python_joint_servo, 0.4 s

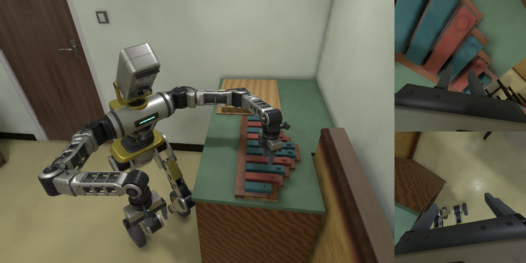R joints 101 42 -91 85 -82 97 -137, 502 -229 899, 0 0 -100, 0 -100 0, 110. L joints 88 48 -75 73 -95 103 93, 528 334 878, 1 0 -100, 93 -36 0, 37. Torso joints 271. Base. Camera 1030 -365 1652, -66 45 -60, 61 79 -7
right.servo_j([1.764, 0.740, -1.589, 1.477, -1.438, 1.696, -2.396])
right.gripper.move(0.110)
left.servo_j([1.541, 0.841, -1.305, 1.280, -1.666, 1.794, 1.624])
left.gripper.move(0.037)
torso.move(0.271)
base.move(0.000, 0.000, 0.000)

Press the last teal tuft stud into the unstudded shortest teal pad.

right.servo_j([1.764, 0.740, -1.589, 1.478, -1.438, 1.696, -2.396])
left.servo_j([1.480, 1.198, -1.252, 1.669, -1.581, 1.808, 1.665])
